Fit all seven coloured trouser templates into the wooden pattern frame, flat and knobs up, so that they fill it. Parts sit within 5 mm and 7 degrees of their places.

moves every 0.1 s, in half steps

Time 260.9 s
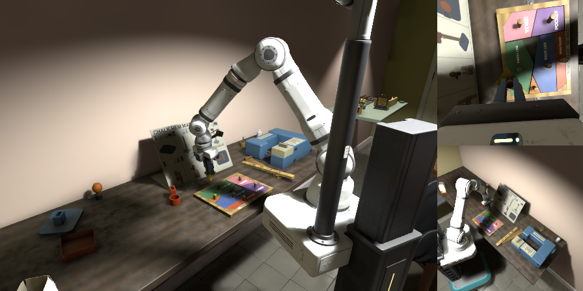C520 R493627511518597517570499429013e543503478

R562508506500540500500
R562510506500538500500
R560510508500538498500
R560512506500540500500
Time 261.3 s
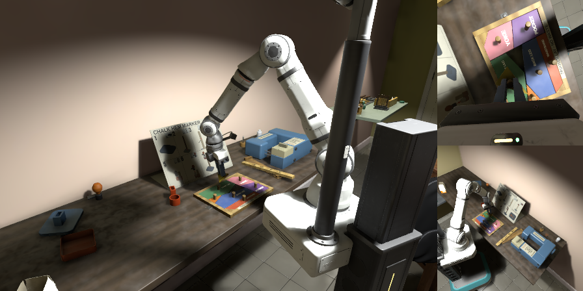C520 R507629512523597511545499411013e548501480

R560514506500540500500
R558520506500540500500
R554524507500538500500
R546530505500538500500
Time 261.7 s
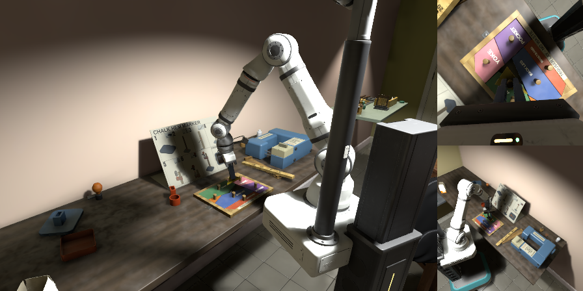C520 R519634513524597504518500402013e551500484

R536532502500536500500
R520530501500526500500
R508522500500516500500
R502510500500508500500
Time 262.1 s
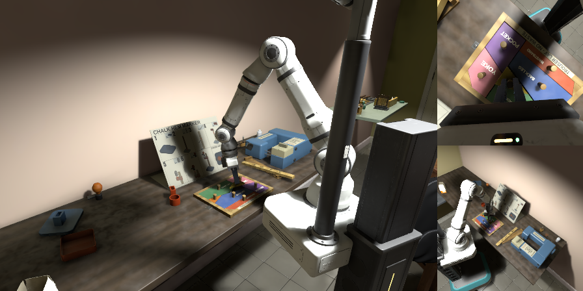C520 R523639514525597500501499400013e549502487

hold
R500500500
hold
hold
R500506500
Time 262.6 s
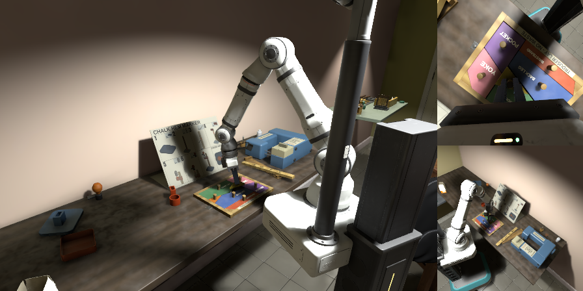C520 R523639514525597500500500400013e549502488

R500514498
R500518500
R500514500
R500512500
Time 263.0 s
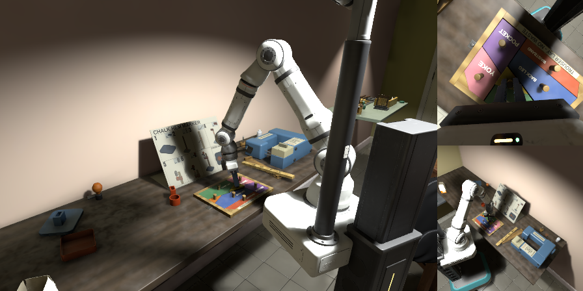C520 R523643514525597500500499400013e547504489

R500510500
R500510500
R500510500
R500508500
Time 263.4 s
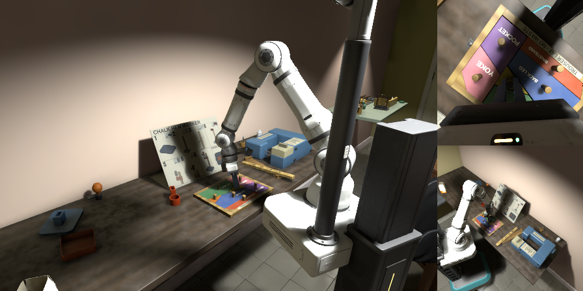C520 R523645513525597499500499400013e546505490

R500506500500500500517
hold
hold
hold
